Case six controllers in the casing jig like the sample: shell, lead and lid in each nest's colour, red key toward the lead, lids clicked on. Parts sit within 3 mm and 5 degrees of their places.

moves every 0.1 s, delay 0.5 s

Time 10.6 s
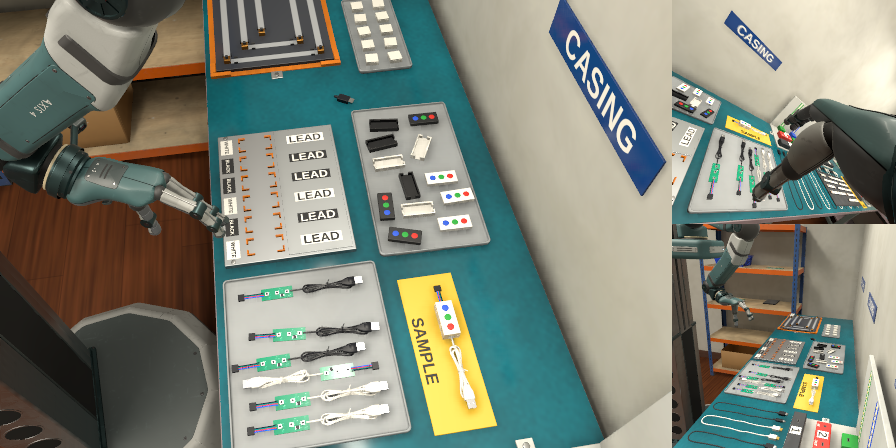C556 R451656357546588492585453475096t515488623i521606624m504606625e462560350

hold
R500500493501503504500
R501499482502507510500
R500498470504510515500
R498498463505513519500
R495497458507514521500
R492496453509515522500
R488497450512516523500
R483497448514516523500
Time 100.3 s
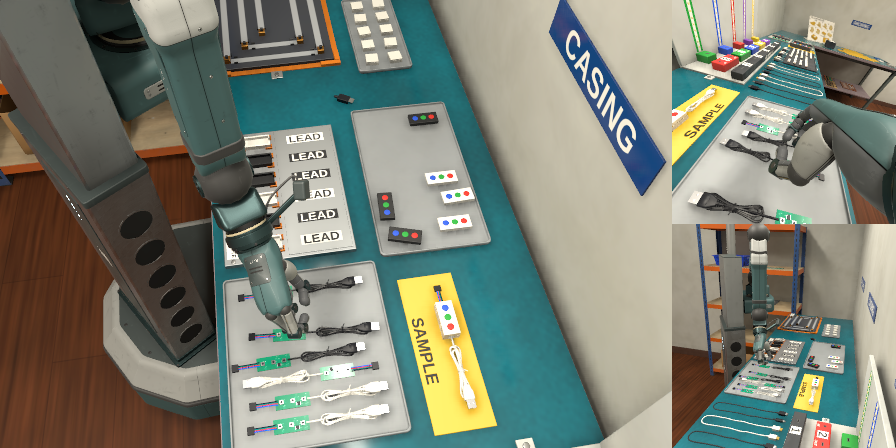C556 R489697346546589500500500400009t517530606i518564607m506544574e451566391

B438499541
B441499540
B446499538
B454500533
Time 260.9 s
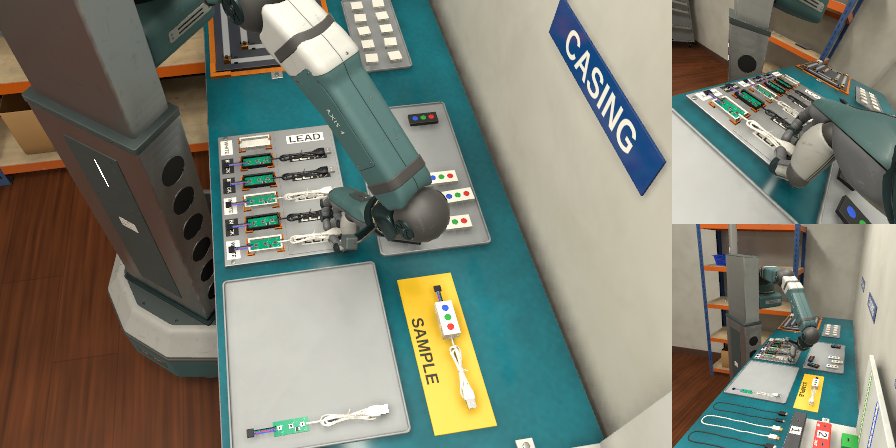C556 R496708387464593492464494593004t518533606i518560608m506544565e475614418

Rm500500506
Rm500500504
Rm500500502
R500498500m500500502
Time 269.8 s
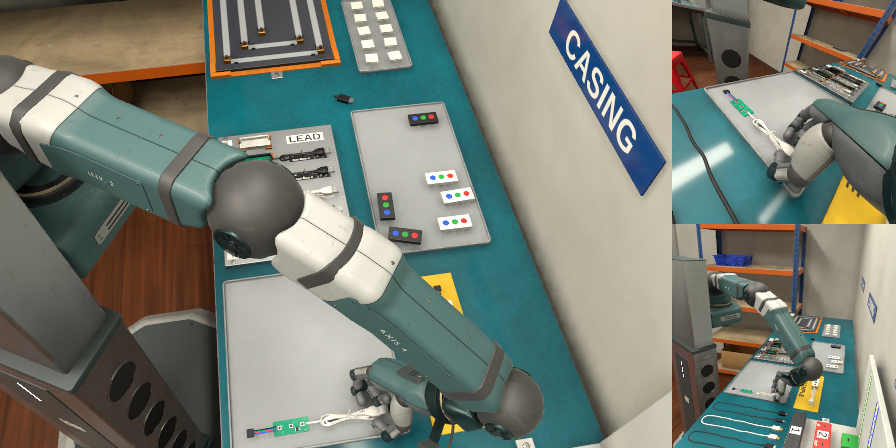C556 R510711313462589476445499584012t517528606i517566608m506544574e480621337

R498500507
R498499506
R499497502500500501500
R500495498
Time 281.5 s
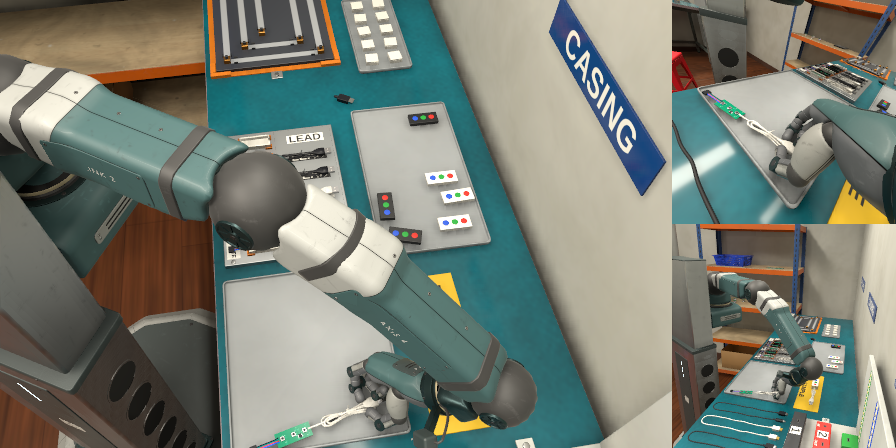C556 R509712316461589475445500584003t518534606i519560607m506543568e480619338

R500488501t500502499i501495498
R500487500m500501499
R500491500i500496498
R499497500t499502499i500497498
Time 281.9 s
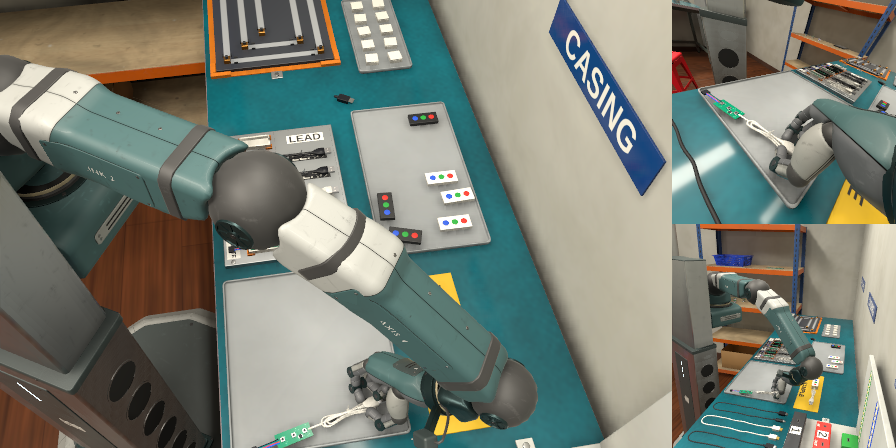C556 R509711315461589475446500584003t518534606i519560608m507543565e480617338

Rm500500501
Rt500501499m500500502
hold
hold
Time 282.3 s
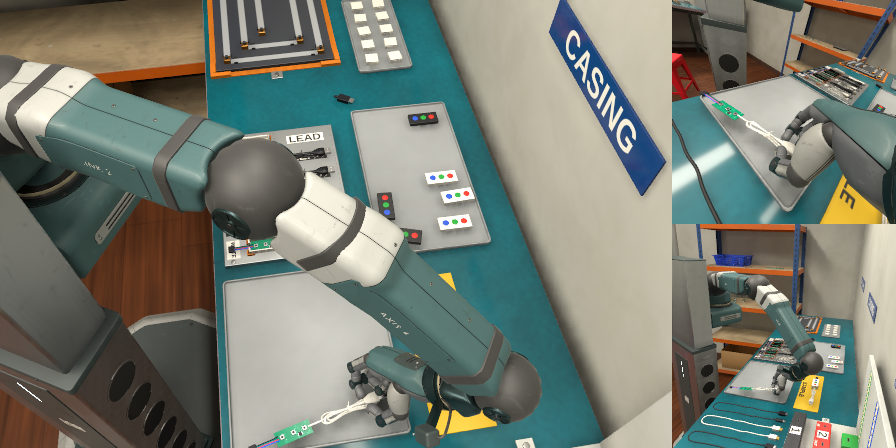C556 R509706316462589475445500584004t518534606i519559608m506545563e480613339

R500506500m500500501
R500512500
R500512500
R500509500
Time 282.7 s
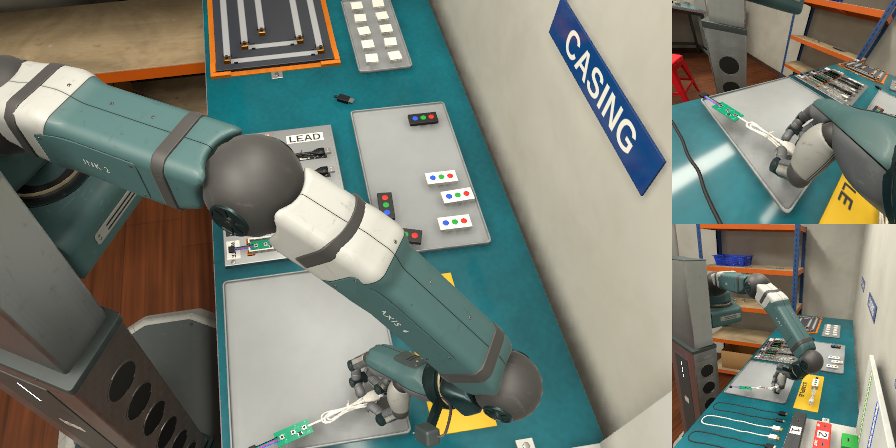C556 R509706316461589475446500584004t518534606i518560608m506545564e480612339

R500507500
R500505500
R500503500
hold
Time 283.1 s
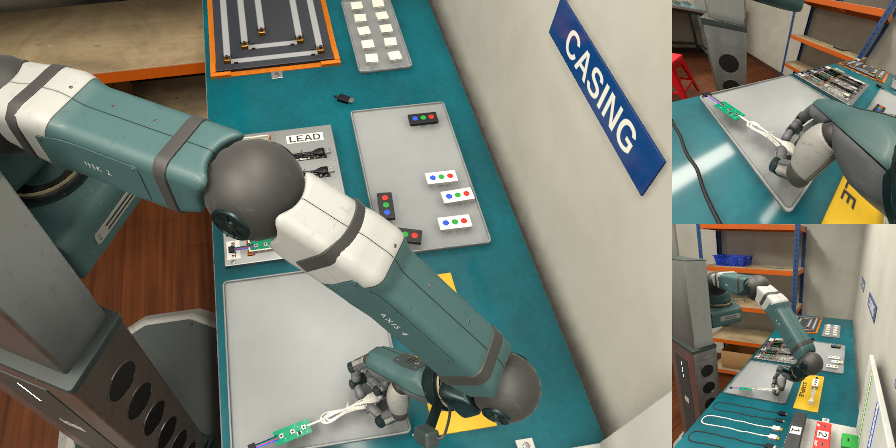C556 R509709316461589475446500584004t518534606i518560608m506545565e480616339

hold
hold
Ri500499500
Rt500499500i500501500
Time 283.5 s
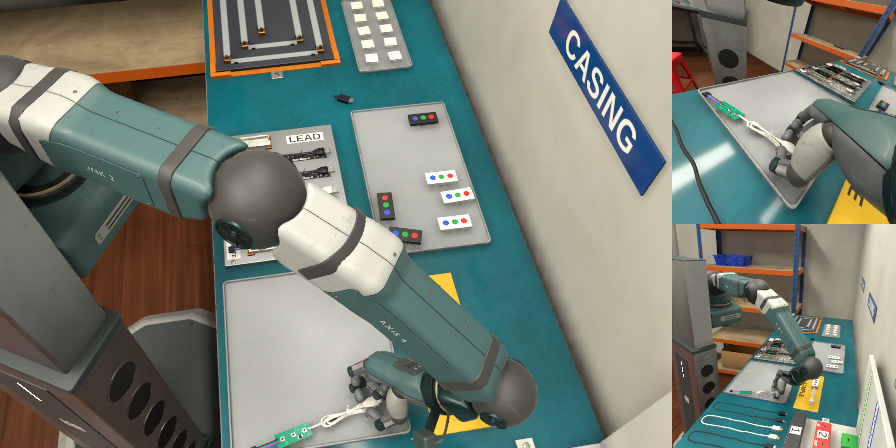C556 R509712316461589475446500584004t518534606i518560608m506545565e480618338

Rt500496501i500503500
Rt500494501i500505500
Rt500496500
Ri499503500
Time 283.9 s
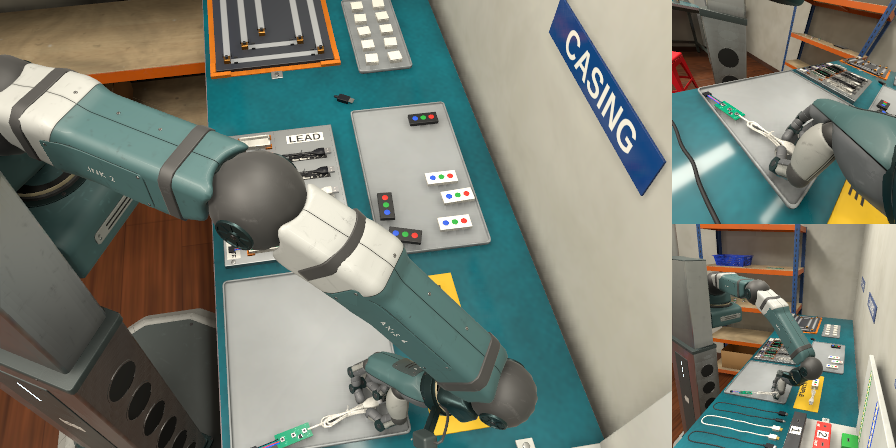C556 R509712315461589475446500584004t518534606i518560608m506545565e480618338

hold
hold
hold
hold
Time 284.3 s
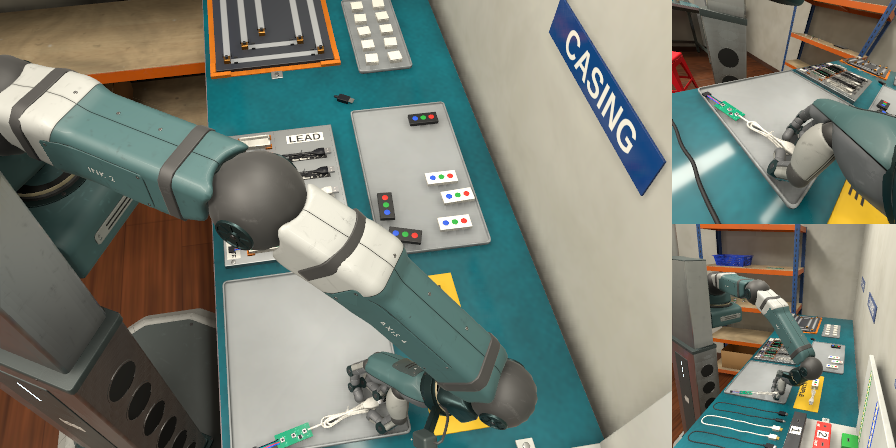C556 R509712315461589475446500584011t518529606i518564608m506545565e480618338

R500497500
R500492500
R500488500i500501500m500499503
R500486500t499500500m500499505
R500486500m500499507
R500488500m500500506
R499493501
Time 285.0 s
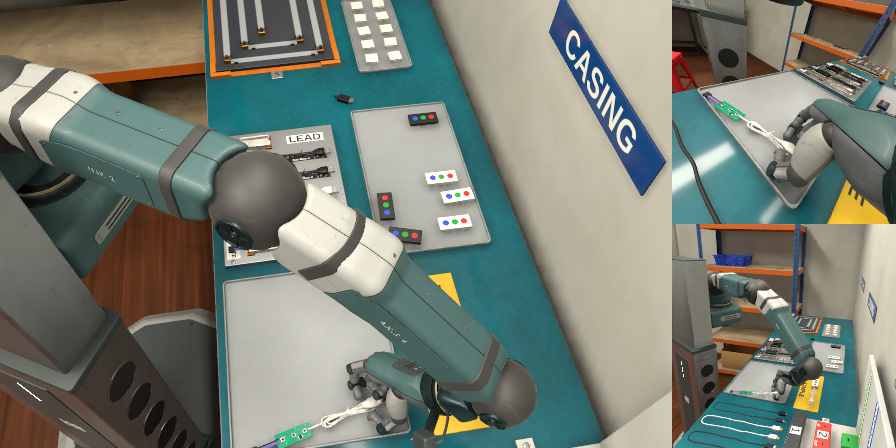C556 R509711315461589475446500584011t518528606i517565608m506545565e480617338

hold
Rm500500501
R500500500
hold
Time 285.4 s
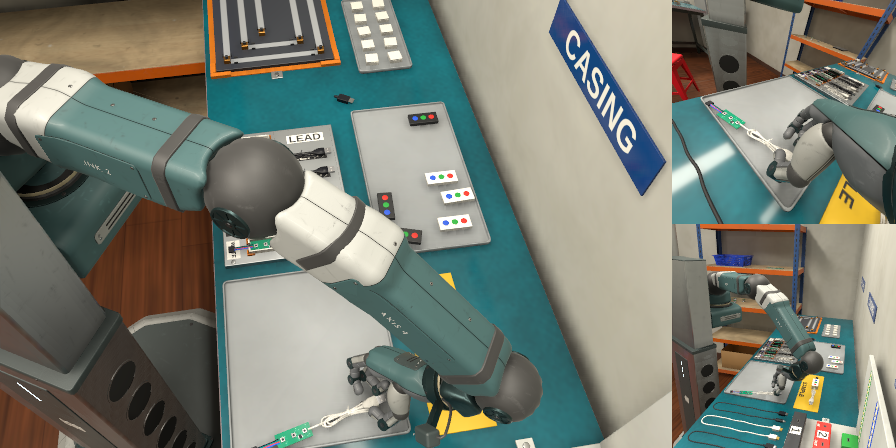C556 R509705315461589475446500584011t518529606i517566608m506543571e480612339

hold
hold
R500500499
hold
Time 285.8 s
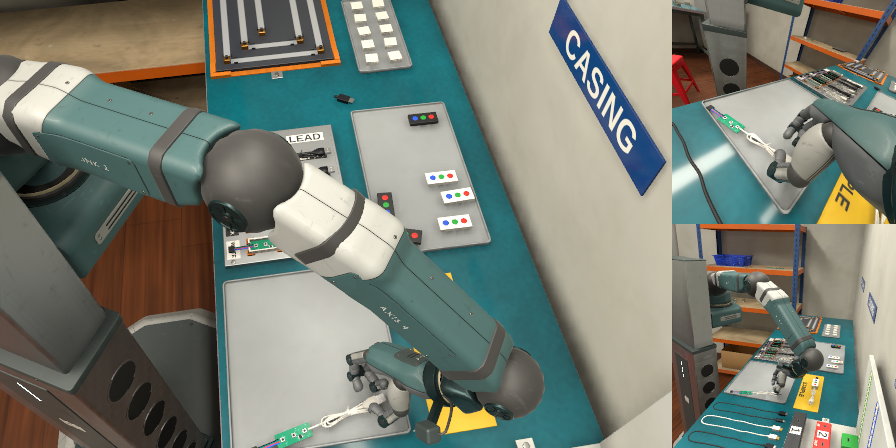C556 R509704316461589475445500584011t518529606i517566608m506543574e480611339

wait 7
R500508500
R500516500
R500517500
R500513500
R500507500
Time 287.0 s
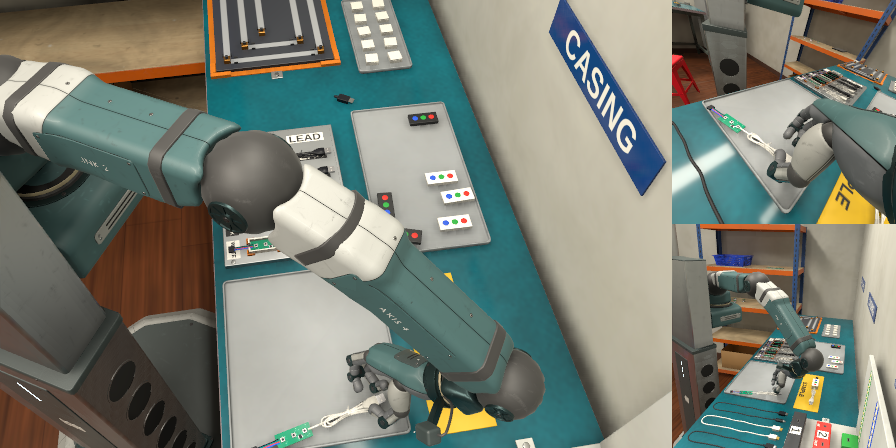C556 R509704315461589475446500584011t518529606i517566608m506543574e480611339

hold
R499500501
R499500503
R499500504
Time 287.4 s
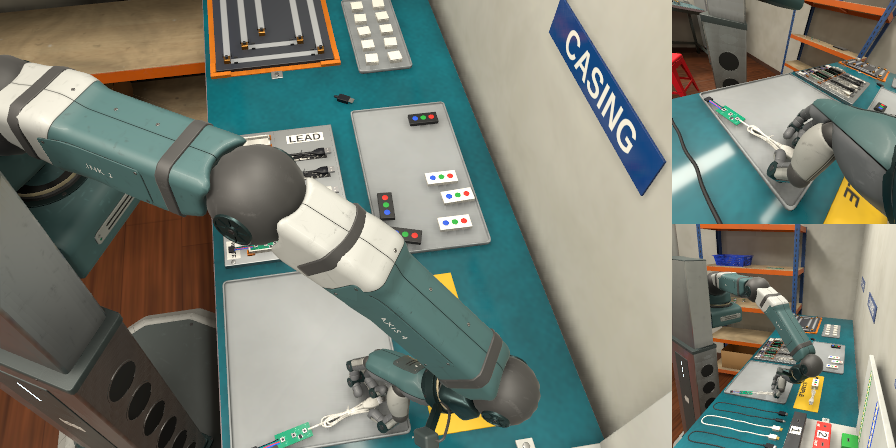C556 R509710315461589475446500584011t518529606i517566608m506543574e480617338

R499500503
R500500500
R500501498
R500503498
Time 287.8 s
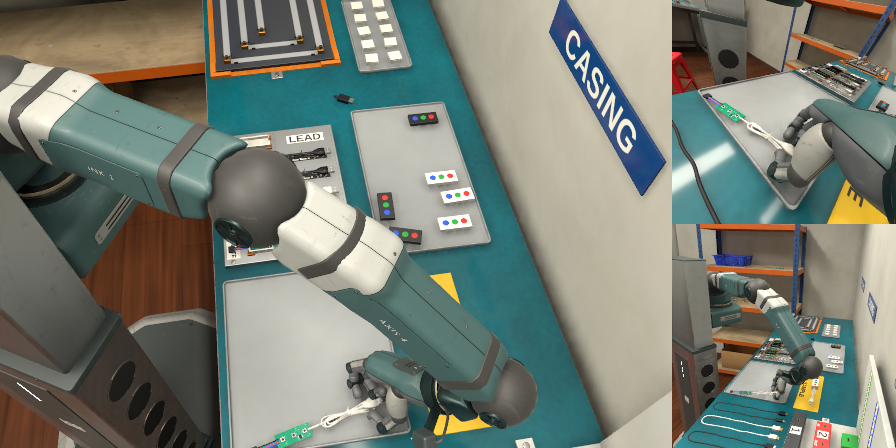C556 R509711316461589475445500584011t518529606i517566608m506543574e480617339

R501504499
R500503500
hold
Rt500499501
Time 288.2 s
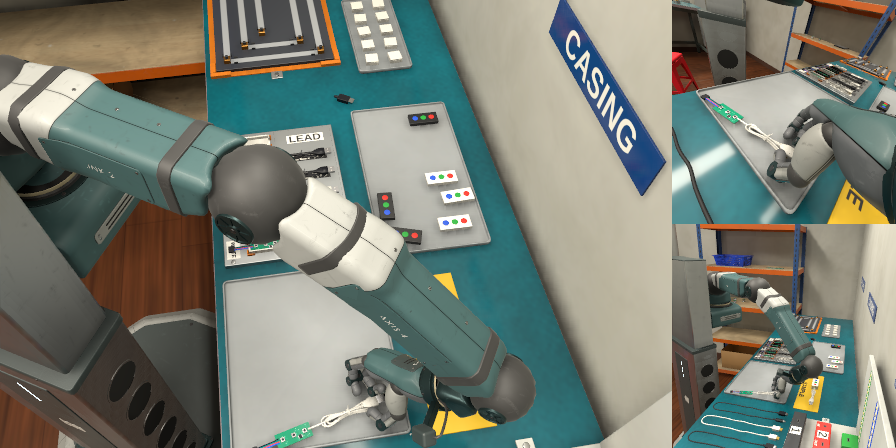C556 R508711316461589475445500584011t518529606i517566608m506543574e480617339

hold
Rt500504501i500495501
hold
hold
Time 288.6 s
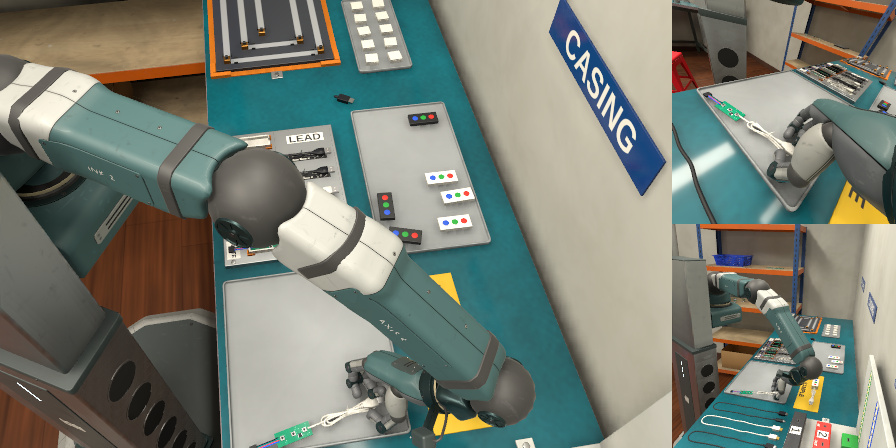C556 R509712316461589475445500584011t518529606i518566607m506543574e480618339

Rt500503500i501495500
hold
hold
Rt500500499i500498499
Rt500504497i501494497m500500498
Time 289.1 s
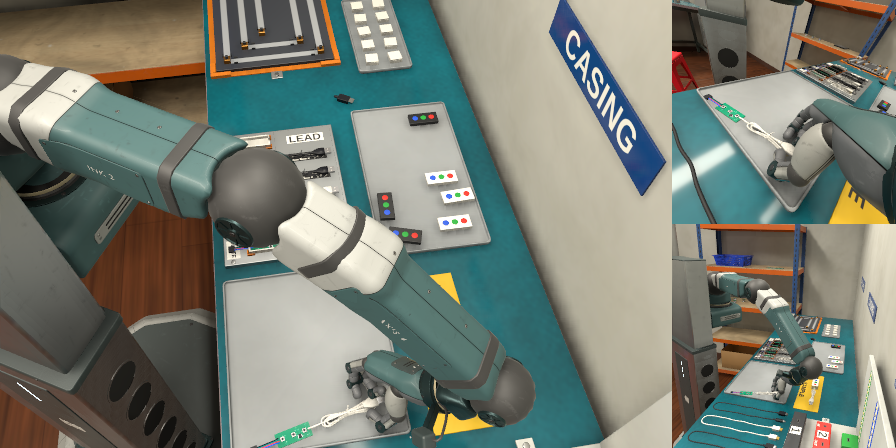C556 R508712316461589475445500584007t518531607i518564608m506543574e480617339

Rt500509496i501490495m500500497
Rt501510495i502490495m500500497
Rm500500497
Ri502490495m500500497
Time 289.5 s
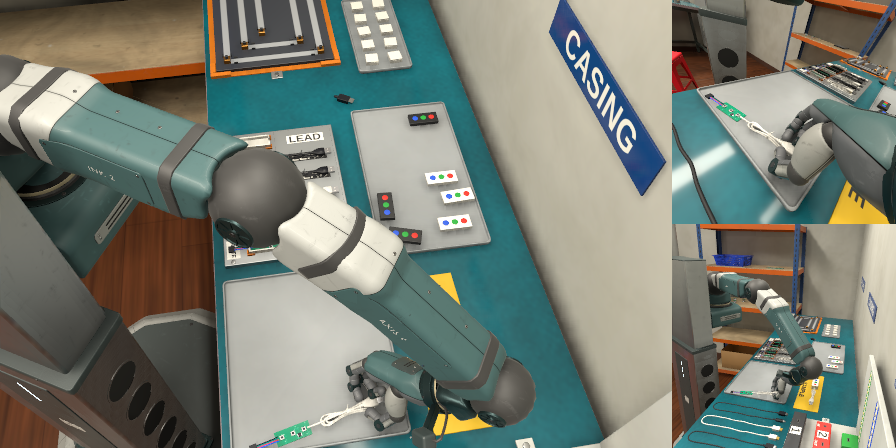C556 R509712316461589475445500584004t518533607i518560608m506543574e480618339

Rm500500497
R500501500t500508497i501491496m500500497
R500500500m500500497
R500498501t500507497m500500497
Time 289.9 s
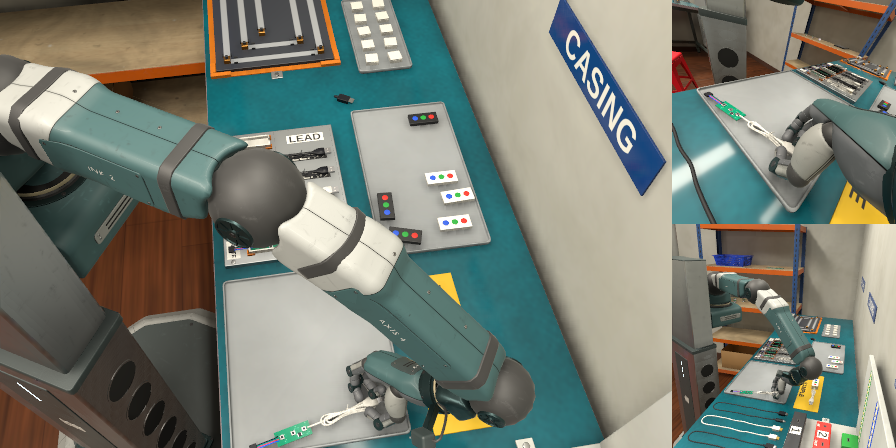C556 R508712316461589475445500584003t518533606i519559607m507543571e480618339

R500496501t500506497i501492496m500500497
R500493500t499503499i500496498
R500491500t499500500i500498499m500501499
R500489500m500501501
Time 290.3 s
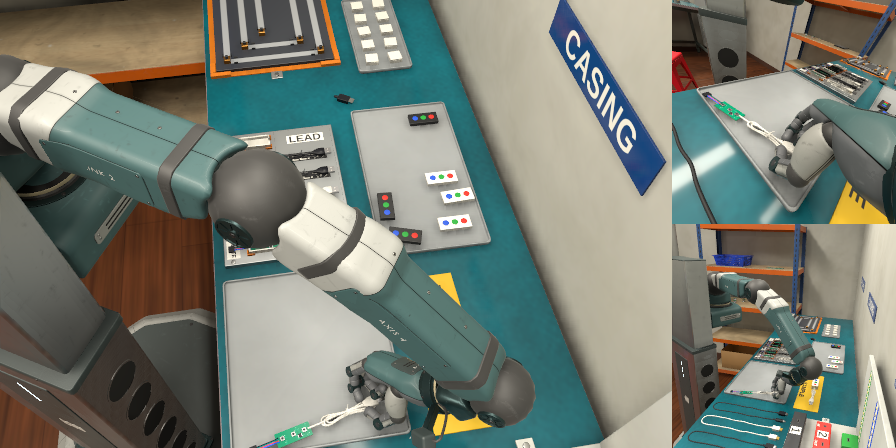C556 R509712316461589475445500584003t519534606i519559608m507544567e480618339

R500487500m500500503
R500491500t500501499
Rm500500503
Rm500500502
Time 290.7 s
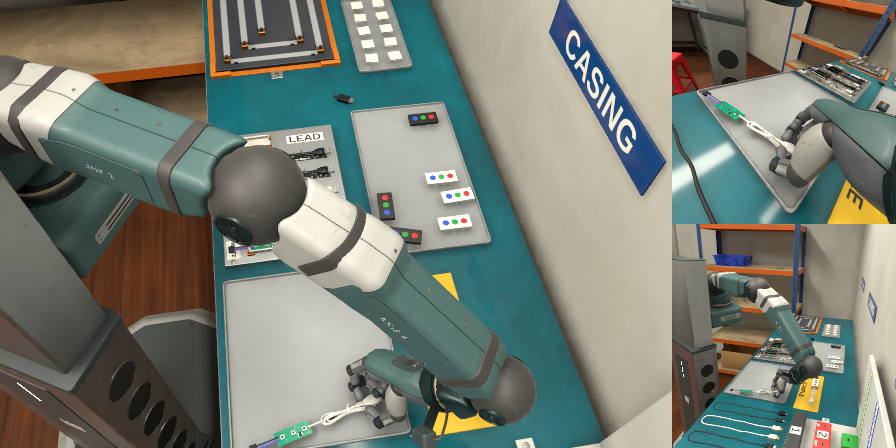C556 R509710316461589475445500584003t518534606i518559608m507544564e480615339

Ri500498499m500500502
hold
hold
R493488506497502499500
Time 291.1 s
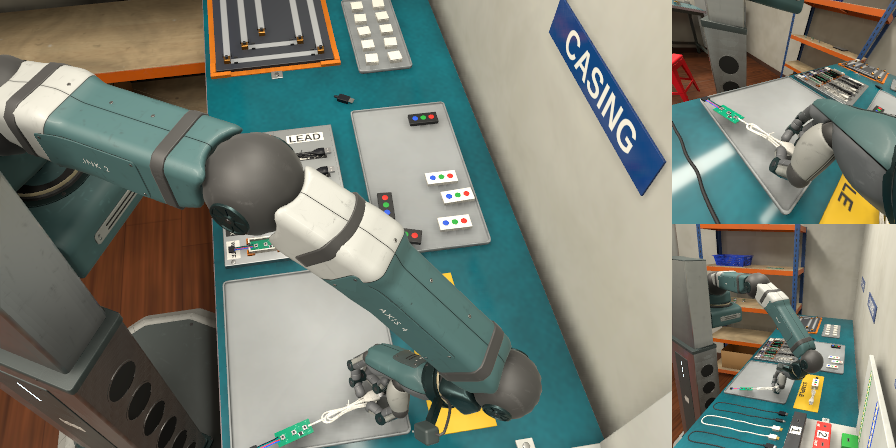C556 R508706316461589475445500584003t518533606i518559608m507544566e480612339

R483476512494504497500
R469475522491505495500
R459482529489506494500
R461490527490506495500
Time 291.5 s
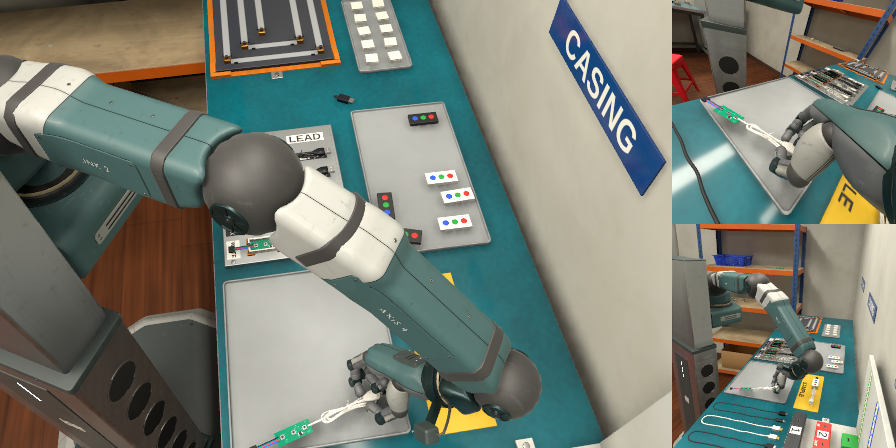C556 R509706316461589475445500584003t518533606i518559608m507544568e480612339

R468495521493505497500
R482499511497503499500
R494500502499501500500
hold
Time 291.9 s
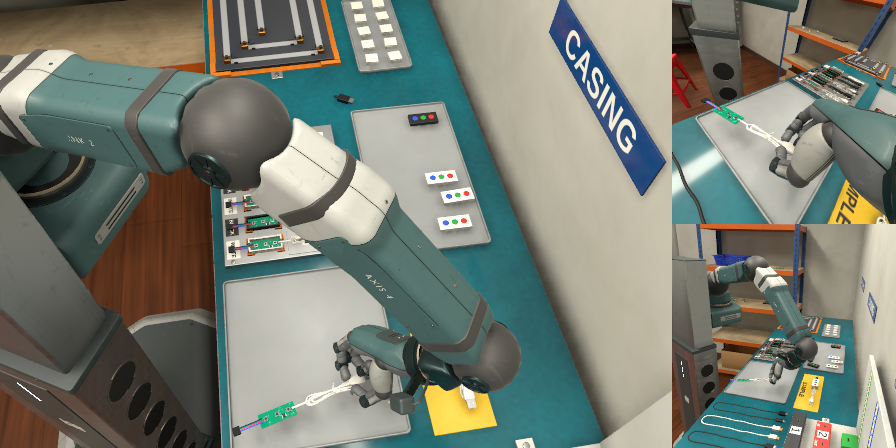C556 R499698323465588468451512586003t518533606i518559608m507544569e474586344

hold
hold
hold
B500500503
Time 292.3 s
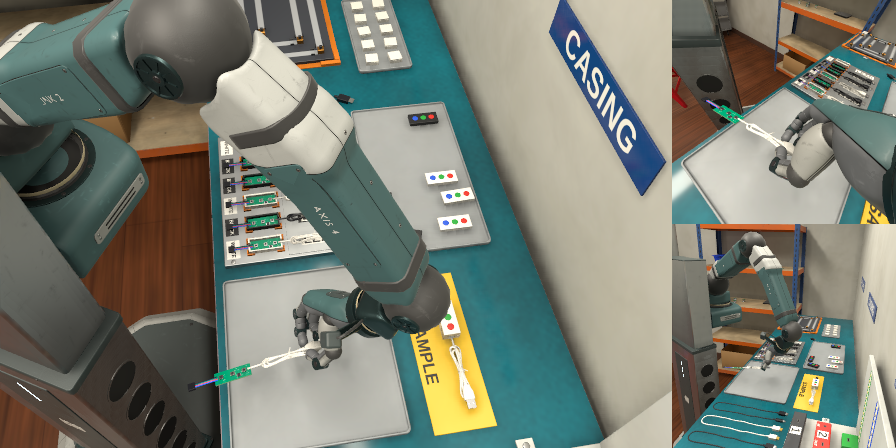C556 R488696330467586462457522587003t518533606i518559608m507544569e471577347

B500500510
B500500521
R500500501 B500500533
B500500544
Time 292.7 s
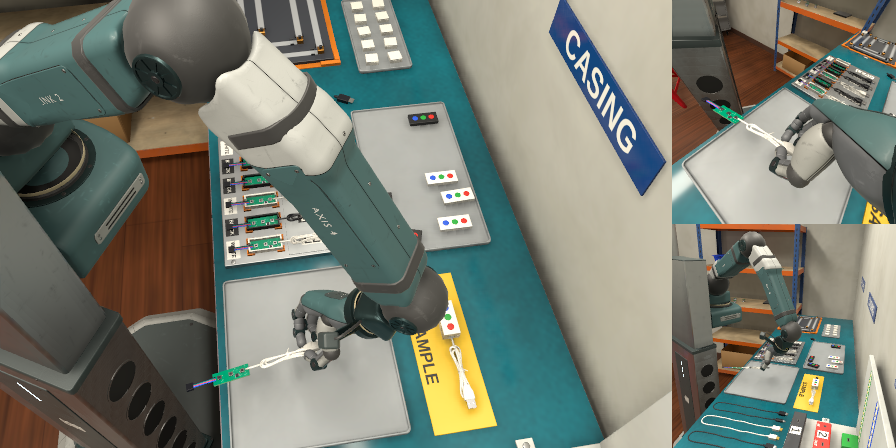C556 R488696330466586462457522587003t518533606i518559608m507544569e471577347

B500500553
B500500561
R500500501 B500500568
B500500573
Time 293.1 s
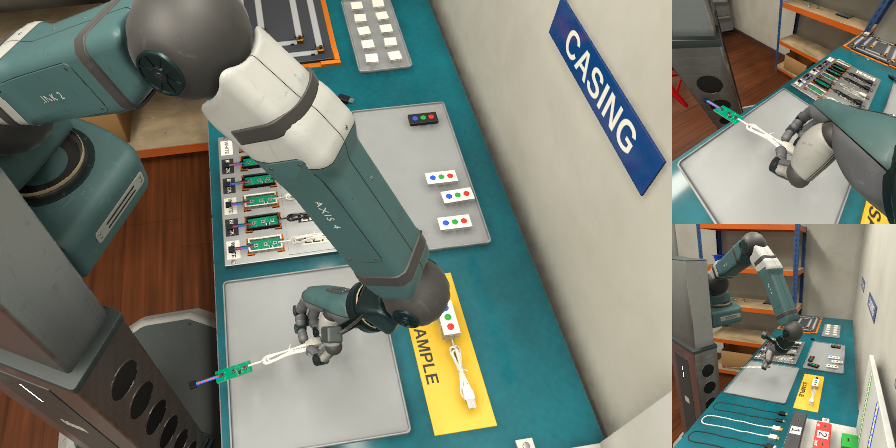C556 R489696334468586461453522586003t518533606i518559608m507544569e471577351

B500500576
B500500577
B500500578
B500500577
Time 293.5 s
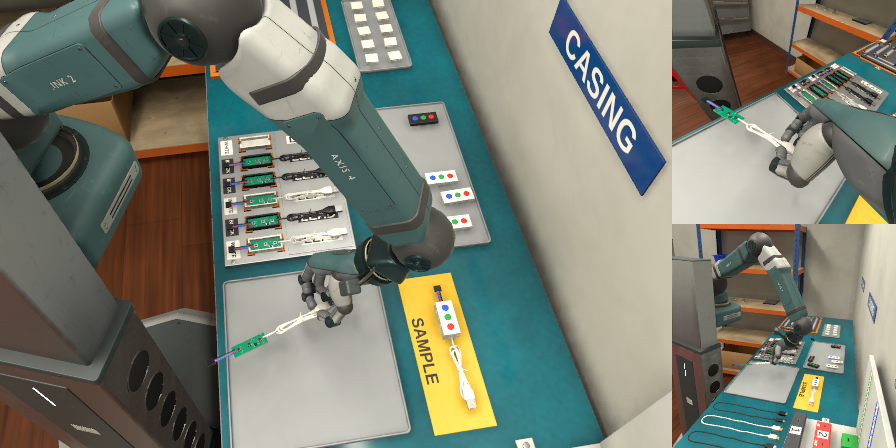C556 R493696350475586456439522576003t518533606i518559608m507544569e472577365

B500500575
B500500569
B500500562
B500500555
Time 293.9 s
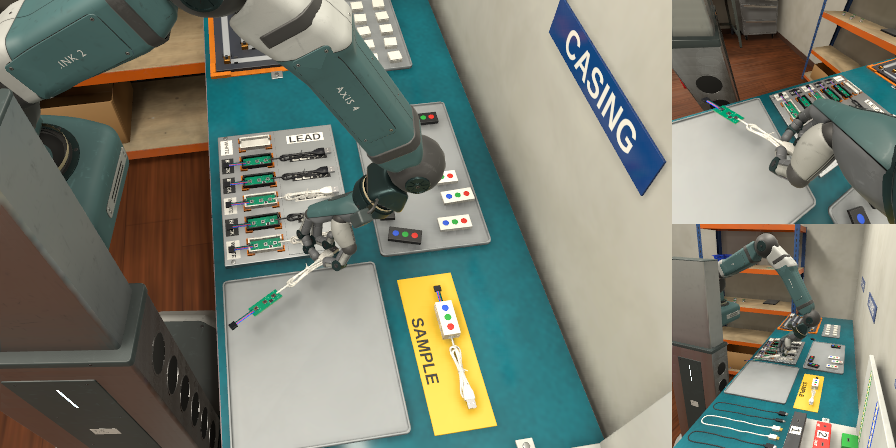C556 R493696372486586451423522560003t518533606i518559608m507544569e469577382

B500500546
B500500536
B500500525
R500499499 B500500514
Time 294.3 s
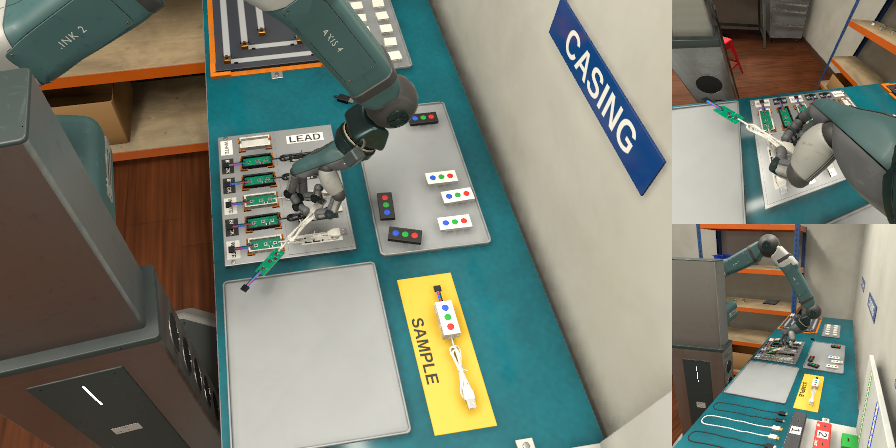C556 R488696392497586449412522542003t518533606i518559608m507544569e463577396

R501499498 B502500502
R501500499 B507500493
B514500484
B522499476
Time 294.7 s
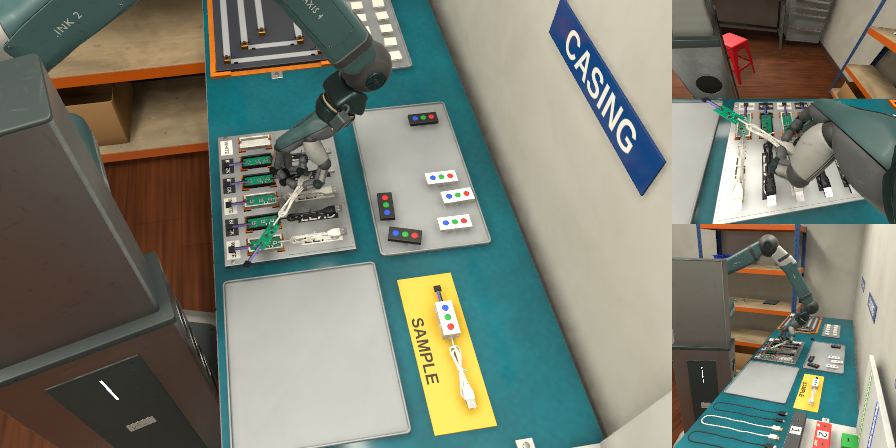C556 R483696404504586449407522530003t518533606i518559608m507544569e459577404

R499500500 B531499468
B538499462
B545498455
B551498448
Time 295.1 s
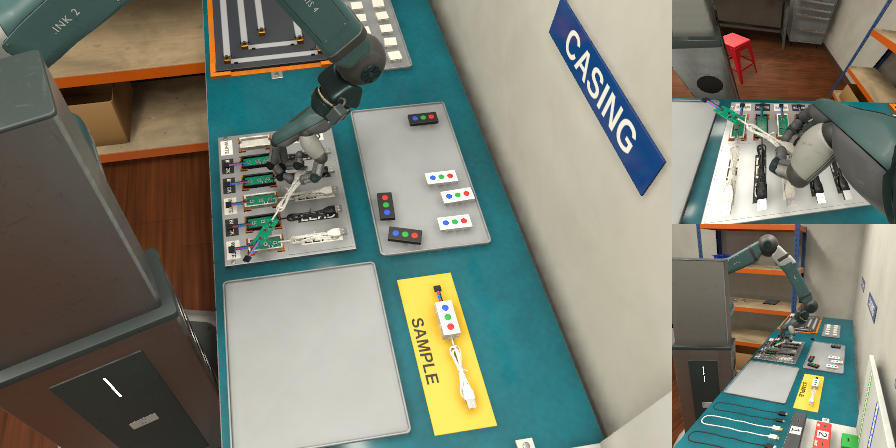C556 R483696405503586449407522530003t518533606i518559608m507544569e458577405

R501500500 B556497443
B560496438
B564496434
B568496433
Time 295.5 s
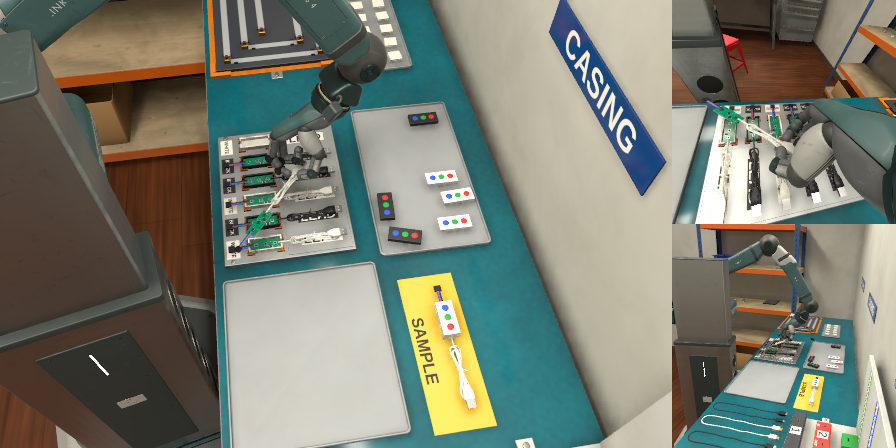C556 R481696409498586449411522540003t518533606i518559608m507544569e457577413

B570495431
B571495428
R500500500 B570495430
B569495431
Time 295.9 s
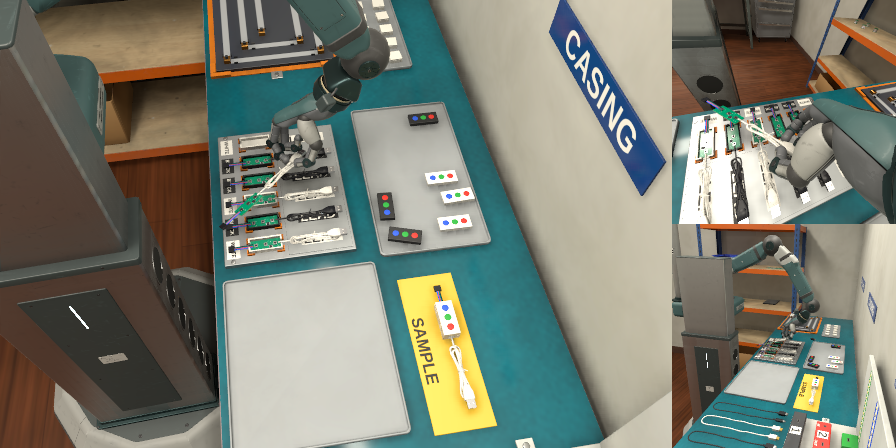C556 R480696417489586451420522555003t518533606i518559608m507544569e456577425

B567495433
B566496435
B562496439
B557496442
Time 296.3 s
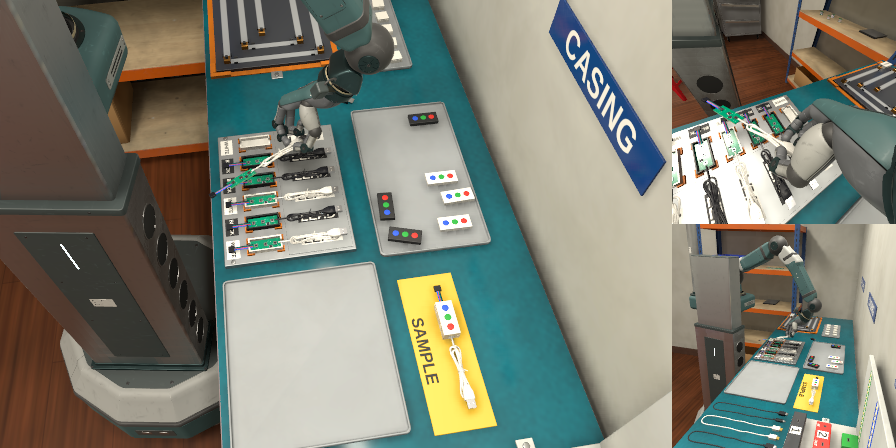C556 R480696428477586455435522573003t518533606i518559608m507544569e459577440

B551497448
B545497456
B539498462
R500500500 B532498469
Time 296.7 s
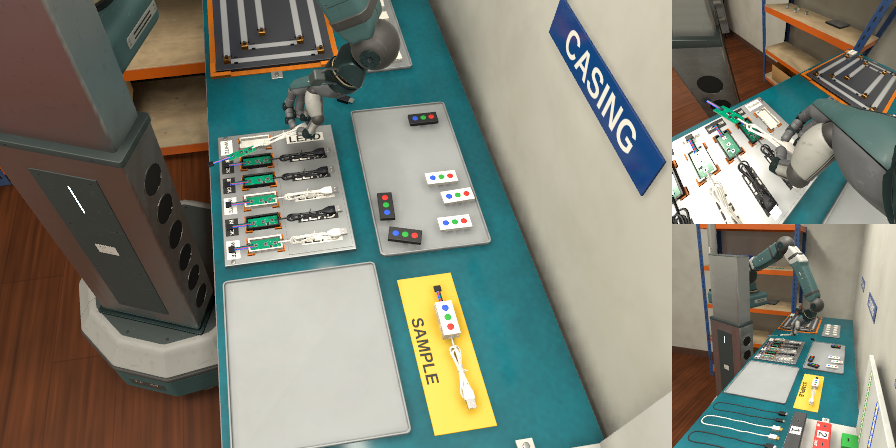C556 R482696437470586459449522583003t518533606i518559608m507544569e464577453

B524499477
B516499485
B508499493
R500500500
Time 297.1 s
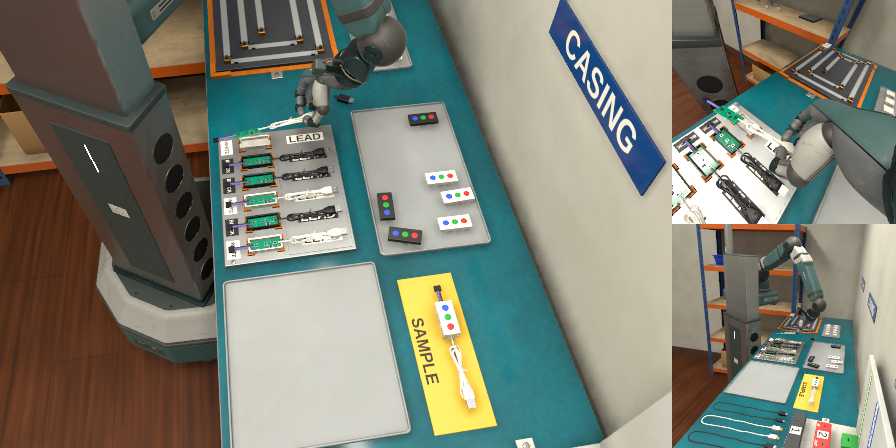C556 R485696442464586465463522590003t518533606i518559608m507544569e469577462

hold
hold
hold
hold
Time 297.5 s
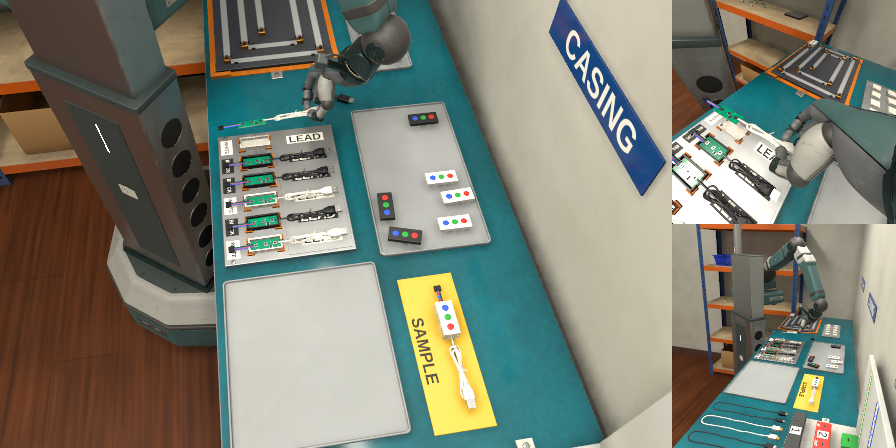C556 R487696446461586467469522592003t518533606i518559608m507544569e472577465

hold
hold
hold
R500508498500501501500 B500500500
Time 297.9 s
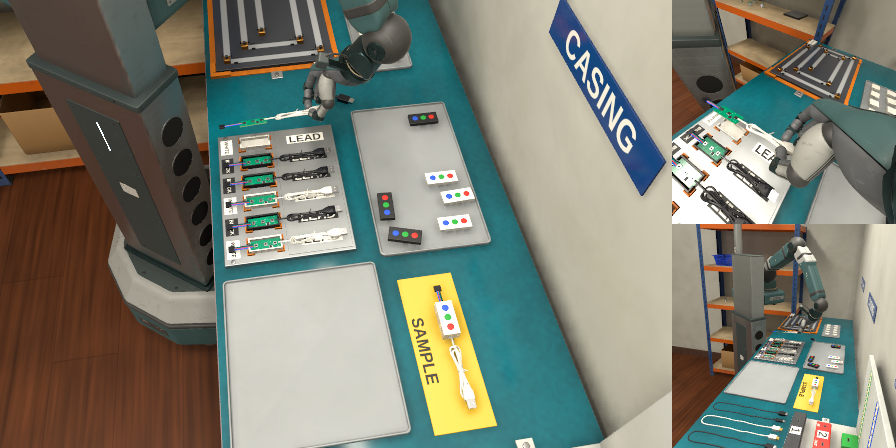C556 R487696446462586467469522592003t518533606i518559608m507544569e472577465

R500516496
R500519495501501501500
R500516496501501501500
R499509498
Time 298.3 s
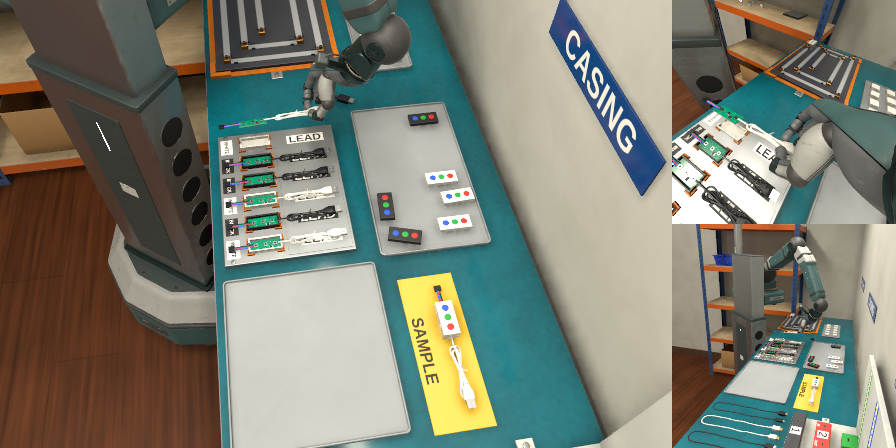C556 R487696446461586467469522593003t518533606i518559608m507544569e472577465

R499503500
hold
hold
hold
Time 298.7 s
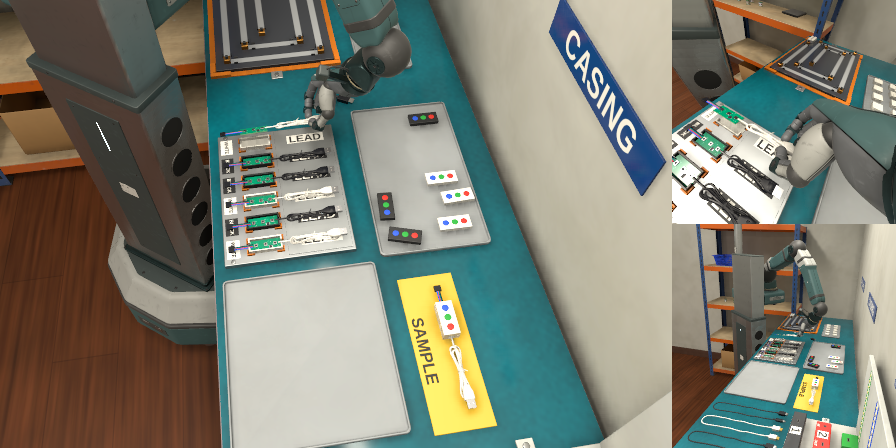C556 R487702444459586468470520593003t518533606i518559608m507544569e474583462

hold
hold
R500503500
R500506501
